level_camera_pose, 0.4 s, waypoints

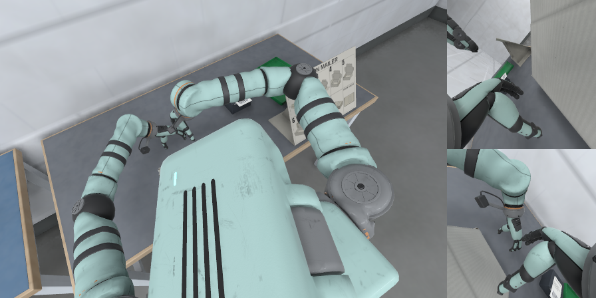R -162 563 437, 10 99 -10, -67 14 73, 81, tips 13 -10 103, 18 89 104, 3 90 105. L -230 697 487, 8 99 5, -86 10 -51, 68, tips 12 1 105, 18 -80 106, 4 -80 105. Base. Camera 842, -4 84 54, 100 5 0
R460641359510599490433514573081t500500500i500500500m500500500 L443674372508599505414510449068t500500500i500500500m500500500 B500500500

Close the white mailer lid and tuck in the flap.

R462643355509599489433514573081m500499501 L443674372508600505414510449068
